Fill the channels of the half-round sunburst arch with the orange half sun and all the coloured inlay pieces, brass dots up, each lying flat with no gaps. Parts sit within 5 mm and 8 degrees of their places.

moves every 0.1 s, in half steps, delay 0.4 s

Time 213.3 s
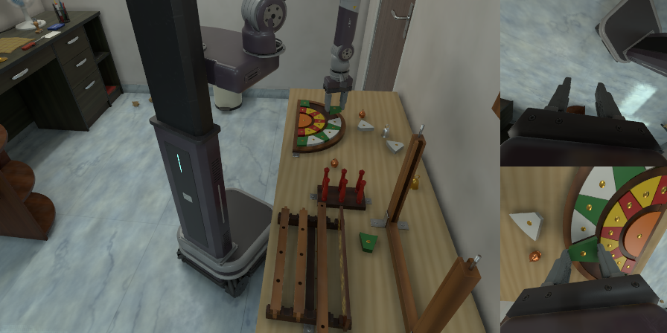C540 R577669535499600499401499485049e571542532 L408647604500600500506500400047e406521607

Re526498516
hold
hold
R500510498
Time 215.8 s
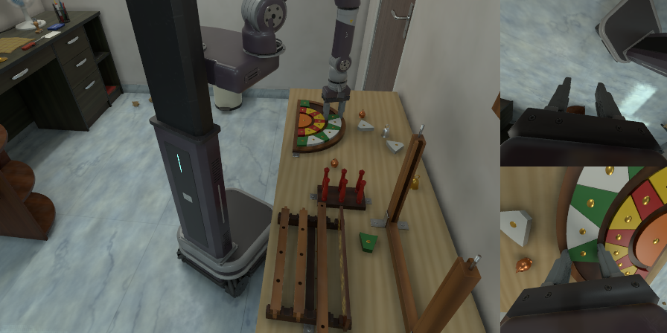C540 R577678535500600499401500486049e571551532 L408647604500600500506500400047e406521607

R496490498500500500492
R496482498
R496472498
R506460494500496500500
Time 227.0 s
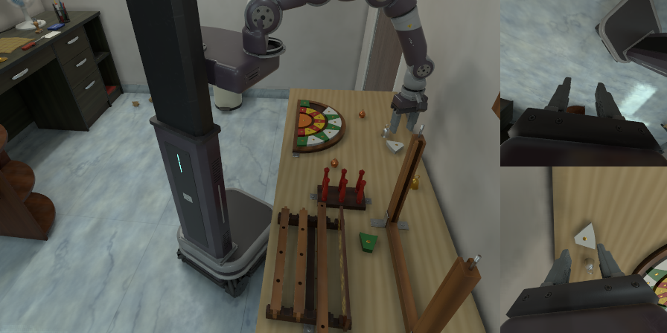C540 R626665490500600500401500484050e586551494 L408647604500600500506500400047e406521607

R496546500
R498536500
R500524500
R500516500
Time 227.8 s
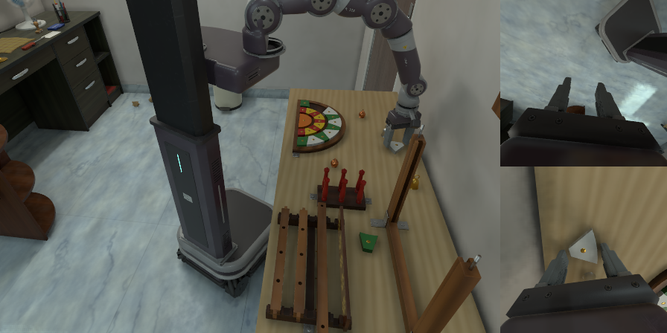C540 R625681490499600500401499484062e587565494 L408647604500600500506500400047e406521607

R498498500500500500482
hold
hold
hold
R500490500500500500495
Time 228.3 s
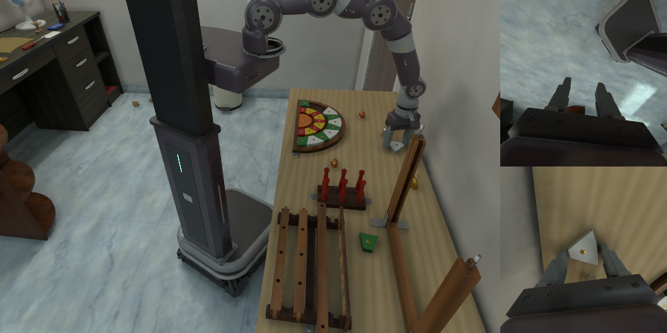C540 R625682490499600500401500484062e587566494 L408647604500600500506500400047e406521607

R500476500
R496458500500502500500
R488440502500508500500
R470434512500526500500
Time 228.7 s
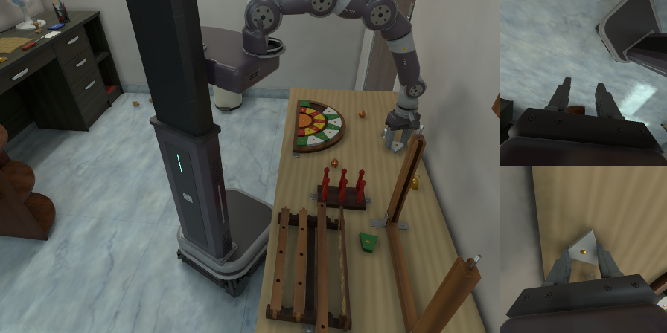C540 R625681490499600500401499484048e587565494 L408647604500600500506500400047e406521607

R442444524502550500500
R420464537502566502500
R412484547500570502500
R412496557500572502500
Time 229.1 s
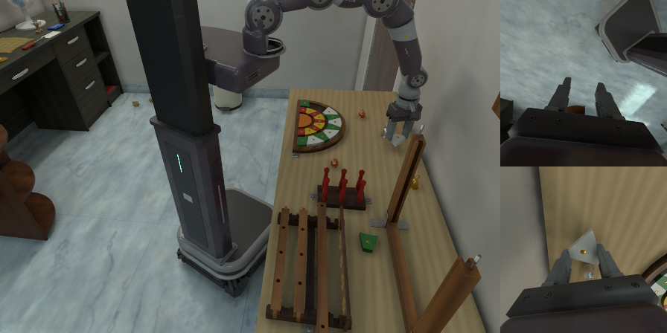C540 R623671491500600500401500490048e587557494 L408647604500600500506500400047e406521607

R418500565502572502500
R421500571502572502500
R425500575502572502500
R429500582502572502500
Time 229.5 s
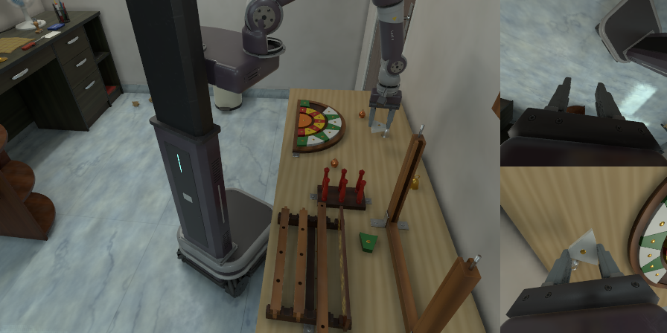C540 R607665500501600500407501537048e582543499 L408647604500600500506500400047e406521607

R433500584500570502500
R439498586500570500500
R445498590500572500500
R447498594502572502500
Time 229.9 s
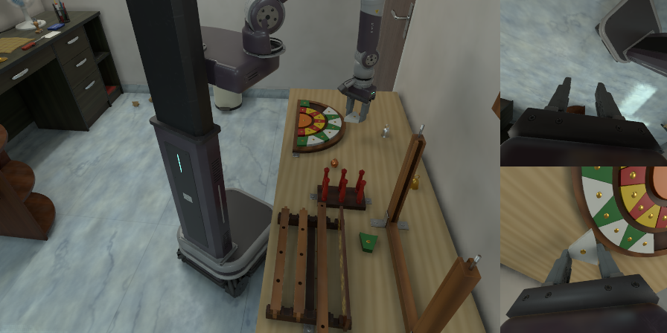C540 R590665515500600500440500580048e579539511 L408647604500600500506500400047e406521607

R447498594504572502500
R451500590504570500500
R455502584502564500500
R462512570502556502500
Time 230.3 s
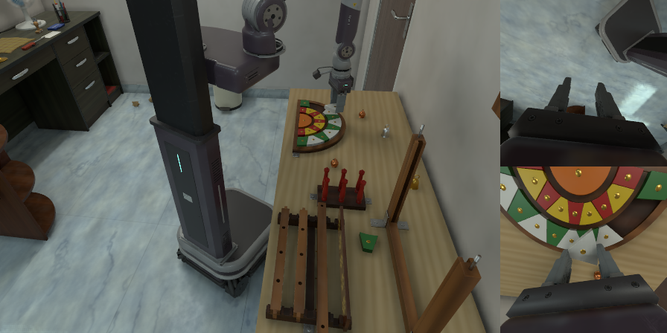C540 R577665534500600498490502599048e572538530 L408647604500600500506500400047e406521607

R472524554502546502500
R484528534502532502500
R492526514502516500500
R498518502502506500500
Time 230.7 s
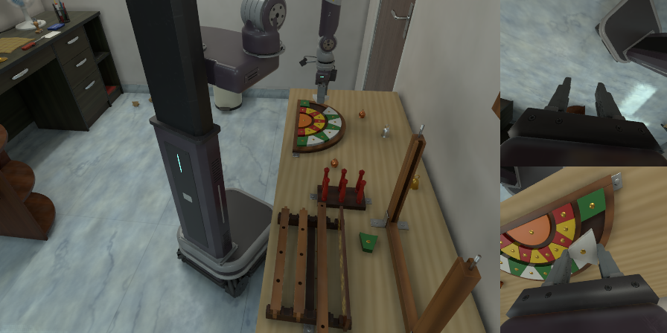C540 R567666552500600499539501592048e562539546 L408647604500600500506500400047e406521607

hold
R500502498
hold
hold
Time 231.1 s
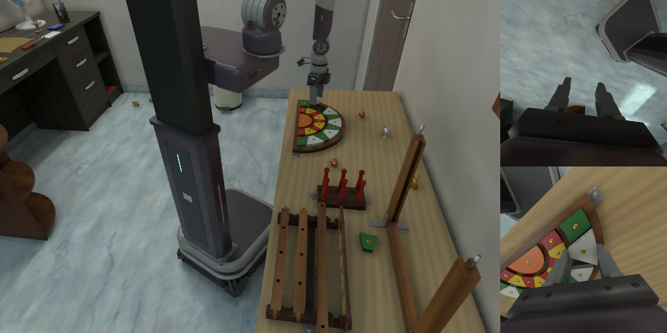C540 R563672558500600499556501583048e558545553 L408647604500600500506500400047e406521607

hold
R500498498
R502498498
hold
hold
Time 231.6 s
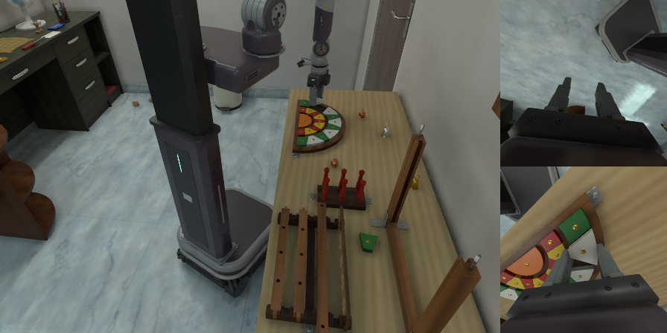C540 R564673558499600499557501582048e558546552 L408647604500600500506500400047e406521607

hold
R502508496
R504518494
R502520496
R500516498
R498510500
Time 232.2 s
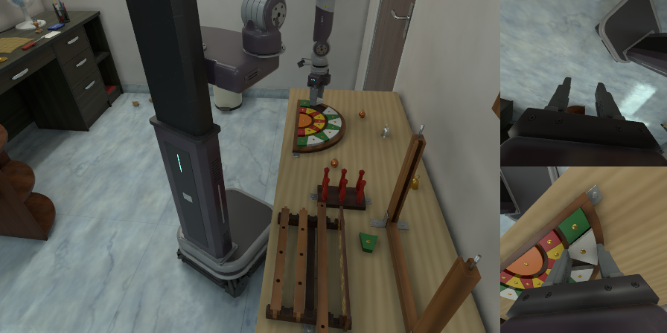C540 R564673558499600499557501582048e559547552 L408647604500600500506500400047e406521607

R498506500500498500500
R498504500
R498504498
hold
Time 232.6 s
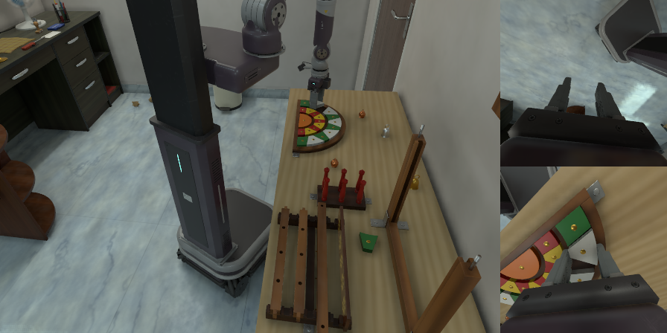C540 R564677557499600499557501582048e559550552 L408647604500600500506500400047e406521607

R500500498
hold
hold
R500500498500500500510
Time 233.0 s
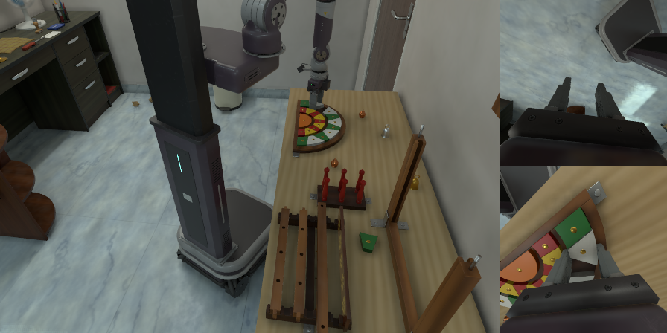C540 R564678558499600499556501583049e558551552 L408647604500600500506500400047e406521607

hold
R498498496
R498494496
R498492496
R498490496500500500492
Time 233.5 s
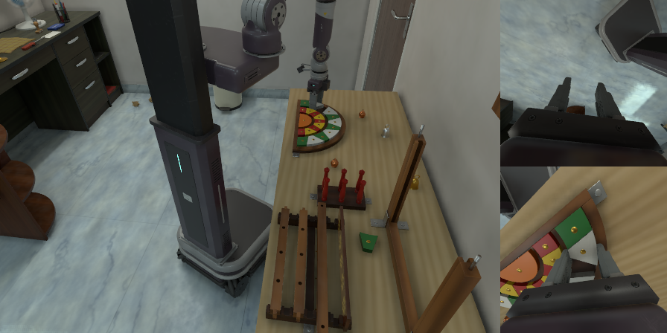C540 R564678558500600499556501583057e559551552 L408647604500600500506500400047e406521607

R498482496
R500472498
R500458498
R500442498
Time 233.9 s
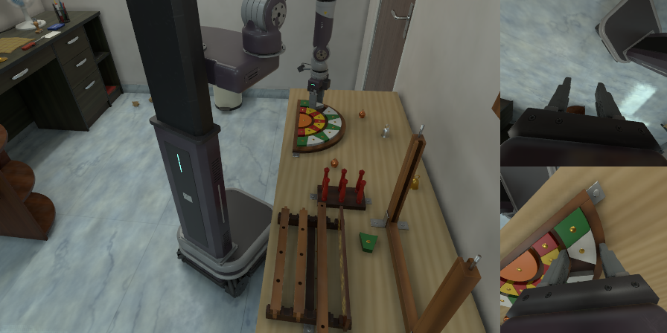C540 R564677558499600499556501583056e559550552 L408647604500600500506500400047e406521607

R498426494500498500500
R498418490
R498420478500498500500
R494438450500496500500
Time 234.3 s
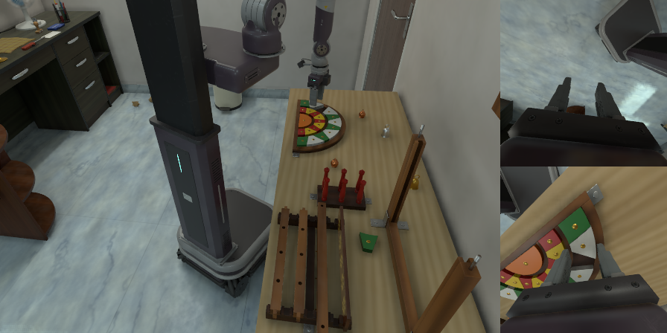C540 R564670558500600499556501583050e558541552 L408647604500600500506500400047e406521607

R495454426
R493474406500496502500
R491490390498496502500
R491500384498496500500
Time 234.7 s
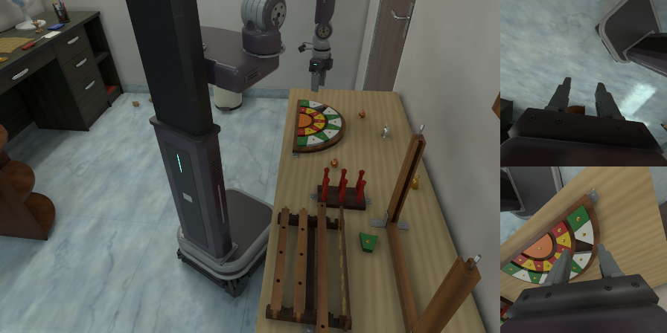C540 R564654556500600500555500584050e558528550 L408647604500600500506500400047e406521607

R491502384498494500500
R491502382498494500500
R491502382498496500500
R491502382498496500500
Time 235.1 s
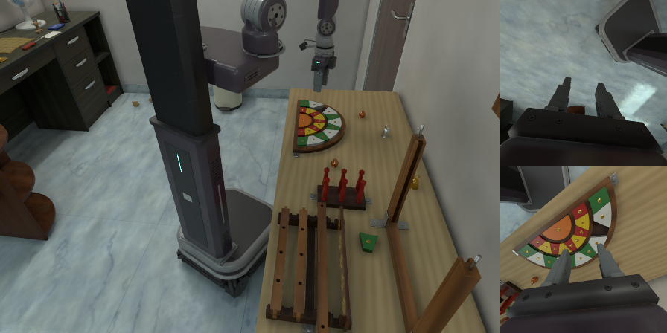C540 R563648538499600500552500585050e556521533 L408647604500600500506500400047e406521607

R493502384498496498500
R493502384496496498500
R495502384496494500500
R499502384
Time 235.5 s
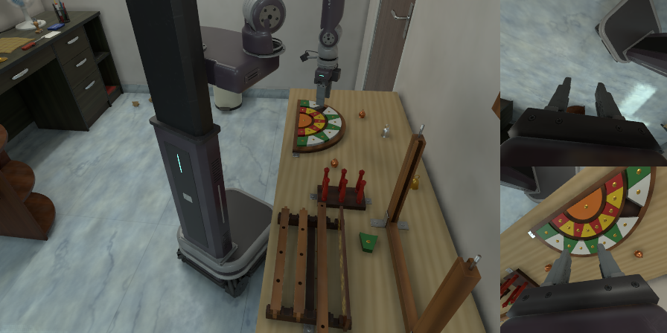C540 R561648510499600501548500588050e551521505 L408647604500600500506500400047e406521607

R503502384496496500500
R503504386496494500500
R503504388
R503504388498496500500
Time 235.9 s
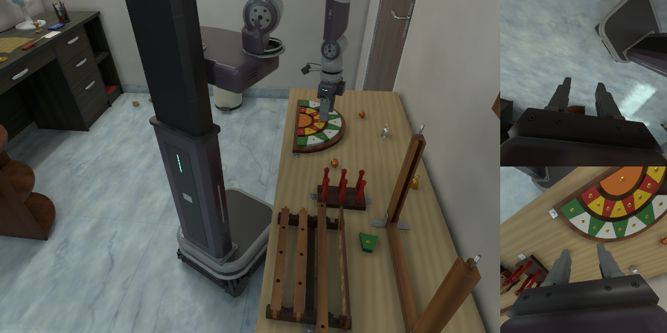C540 R560648486500600502545499589050e550521486 L408647604500600500506500400047e406521607

R501504388498494500500
R501502386
R505500384498496500500
R511500386498494500500
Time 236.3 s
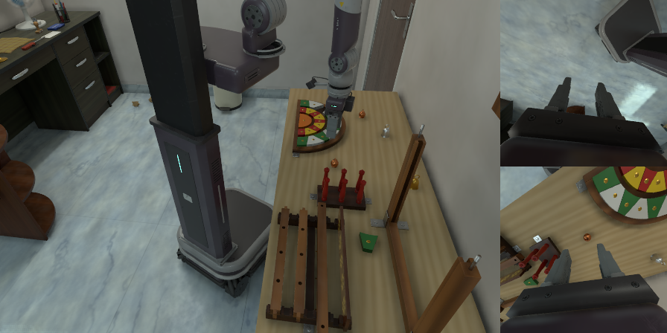C540 R561647464500600501542499591050e551521471 L408647604500600500506500400047e406521607

R515500386
R519498388498496502500
R523498388498494502500
R523498388496494500500
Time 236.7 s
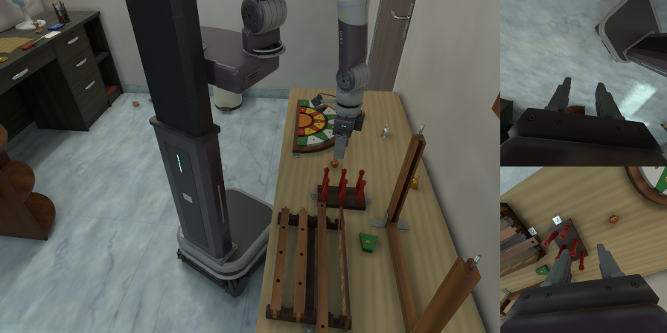C540 R562648440500600502539498592050e548524456 L408647604500600500506500400047e406521607

R523500390
R523506392498496500500
R523516394498494500500
R519542416498496498500
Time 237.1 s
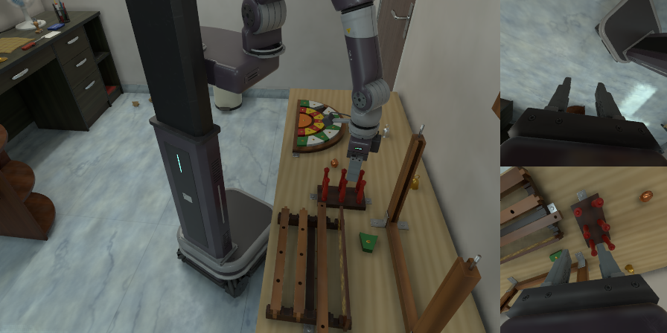C540 R566648416500600502535498594050e546531446 L408647604500600500506500400047e406521607

R512570446498496498500
R506572474
R502556492
R500530500
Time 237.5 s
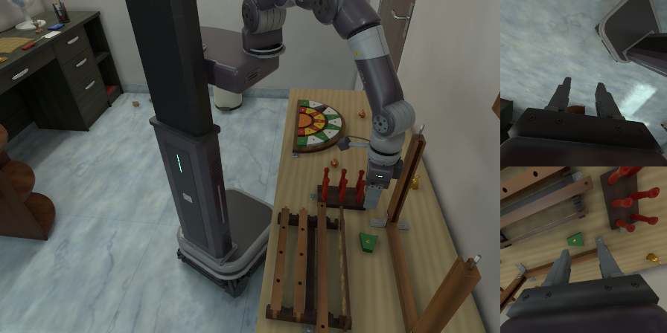C540 R571651390500600501531499595050e547551434 L408647604500600500506500400047e406521607

R500510502
hold
hold
hold
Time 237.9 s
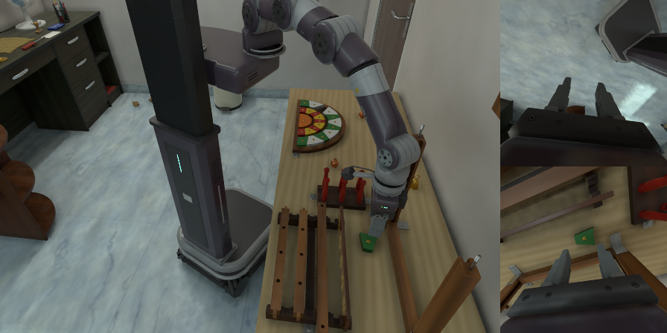C540 R573664385500600502530499595050e547563432 L408647604500600501506501400047e406521607

hold
hold
R500498504
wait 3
R500516504500500500513
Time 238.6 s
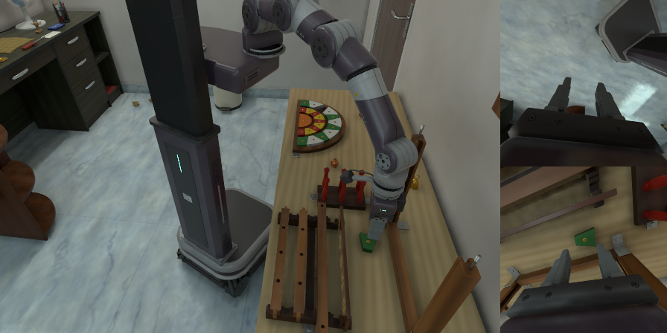C540 R573665385500600501530499595050e547565432 L408647604500600501506501400047e406521607

R500534504
R500546504
R500550504
R500546504
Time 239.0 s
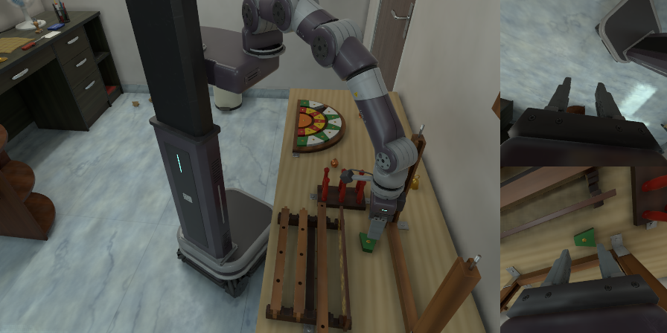C540 R573667385500600501530499595063e547566432 L408647604500600501506501400047e406521607

R500536502498500500500
R498526502
R500518502
R500508502
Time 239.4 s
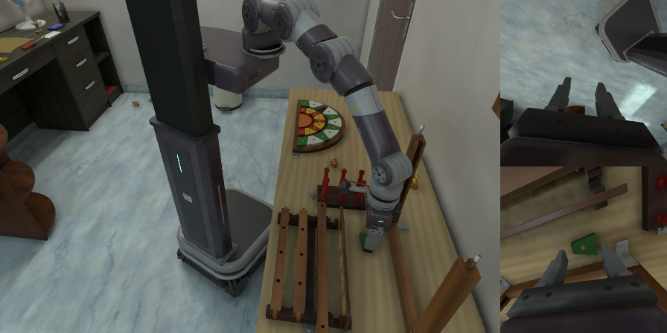C540 R573676386500600501530499595063e547574433 L408647604500600501506501400047e406521607

hold
hold
R500498502500500500482
hold
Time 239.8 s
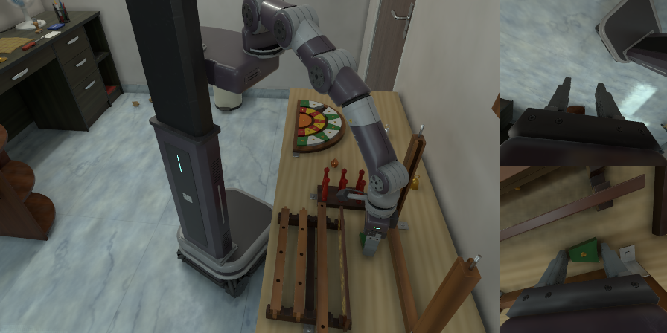C540 R573682386500600501530499595063e547581433 L408647604500600501506501400047e406521607

hold
hold
R500490502500500500494
R500474502
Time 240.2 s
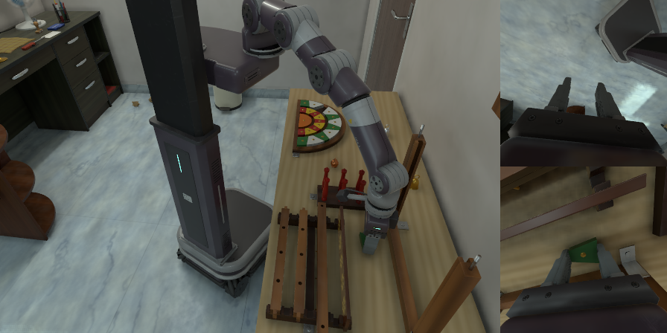C540 R573682386500600501530499595049e547581433 L408647604500600501506501400047e406521607

R500454502
R500434502
R498414504500496500500
R498398504500488500500
R500396520502478502500
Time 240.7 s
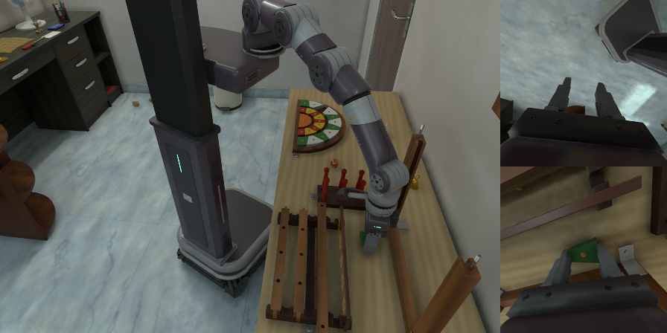C540 R573679386500600501530499595049e547578433 L408647604500600501506501400047e406521607

R502408550502466502500
R501436578502458502500
R503468600502456500500
R503490612502456500500
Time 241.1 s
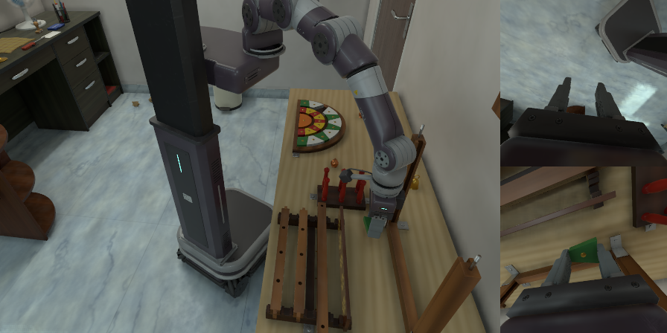C540 R573662386501600500526500597049e547560433 L408647604500600501506501400047e406521607

R503498616502456500500
R503498614502456500500
R503500614500456502500
R503500614500454502500
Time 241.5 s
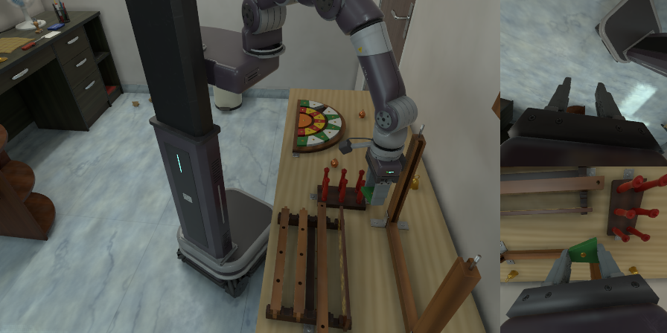C540 R573648400500600500498500600049e548540441 L408647604500600501506501400047e406521607

R503500614502454500500
R503500614502456500500
R501500614502456500500
R501500614502456500500
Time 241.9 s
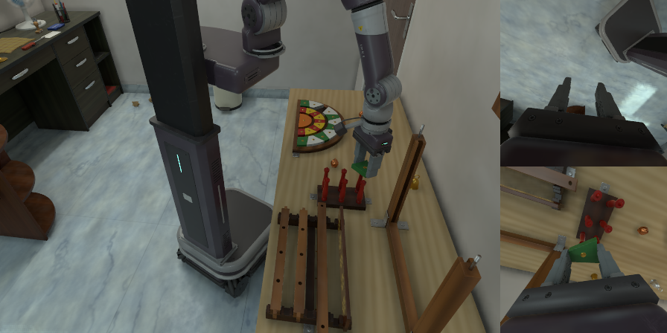C540 R574648428500600499462500592049e553529455 L408647604500600501506501400047e406521607

R499500614502456500500
R499500614502456500500
R499500616502456500500
R497500616502456500500
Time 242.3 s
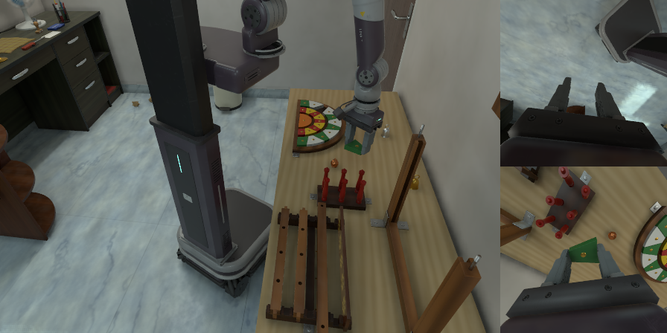C540 R574648452500600499433500575049e557524468 L408647604500600501506501400047e406521607

R497500614502454500500
R497500614502454500500
R497498614502456502500
R497498614502456502500
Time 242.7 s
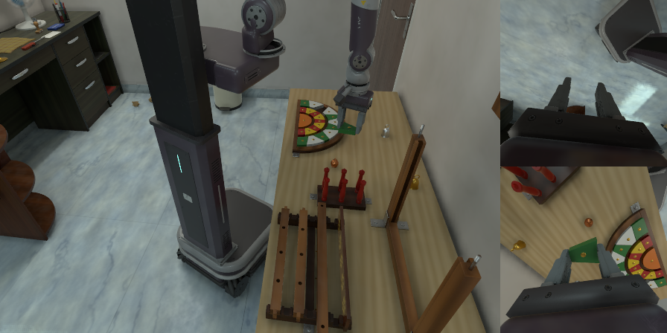C540 R574648477500600500413500549049e562522484 L408647604500600500506500400047e406521607

R497498614500456500500
R497496614500456500500
R495496614500456500500
R493498614502456500500
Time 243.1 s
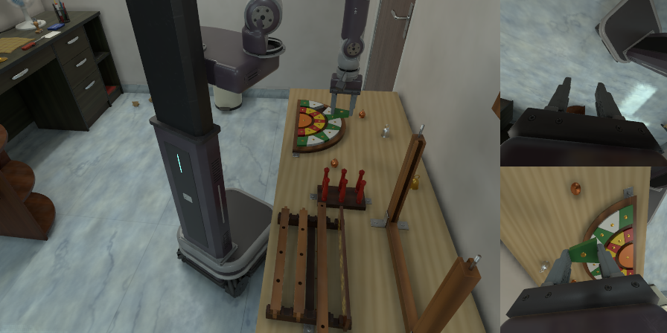C540 R573648501499600500402499518049e564522504 L408647604500600500506500400047e406521607

R491498614502456500500
R491508612502454500500
R491524606502454500500
R491548582502458500500
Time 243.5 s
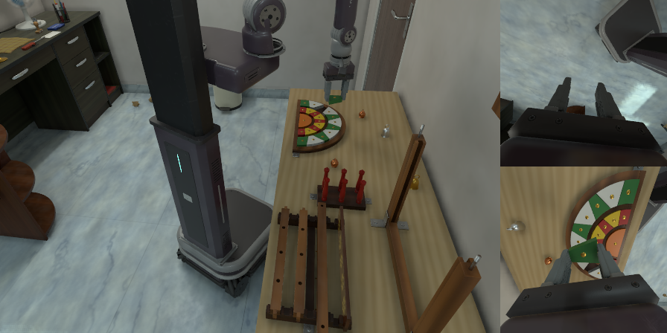C540 R572648522499600499401499489049e562522519 L408647604500600500506500400047e406521607

R496572550502462500500
R500580522502468500500
R500570506502480500500
R500554500502490500500
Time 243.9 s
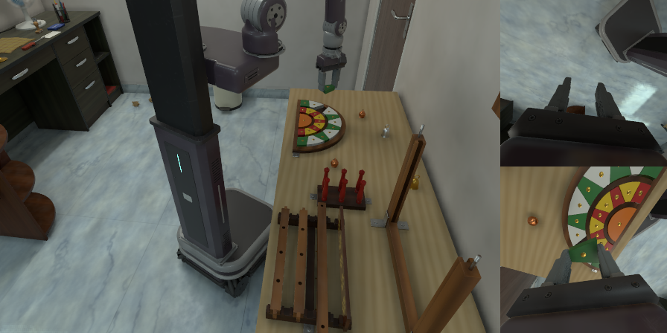C540 R570652548500600499412499453049e557529539 L408647604500600500506500400047e406521607

R500538498
R500522498
hold
hold
